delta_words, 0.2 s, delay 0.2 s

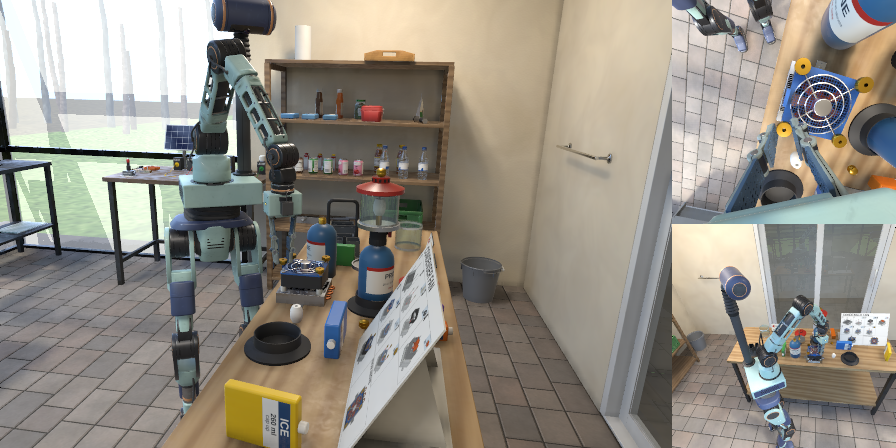R -139 436 1254, 0 100 0, 93 0 38, 25. Base. Camera 573, 1 26 97, 100 -3 0

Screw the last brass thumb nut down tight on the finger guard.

R right 1 down 2 away 1 tipaway 0 close 7 B500500500
